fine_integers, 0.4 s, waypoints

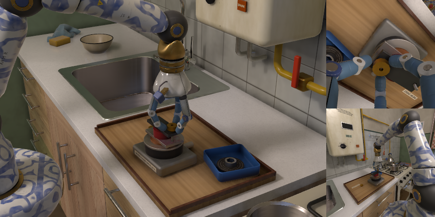R 519 -14 138, 0 0 -100, -47 88 0, 31, tips 0 -24 146, 20 11 146, -21 12 146. Base. Camera 308 -961 660, 17 88 -44, 98 -20 -2
51904,-1394,13814,7660,-30454,26,3110,0,-2364,14629,2011,1132,14588,-2090,1169,14636,0,0,0

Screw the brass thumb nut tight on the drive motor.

51915,-1390,13816,17716,-25950,32,2374,0,-1947,14629,1711,1031,14588,-1689,969,14636,1,-2,0
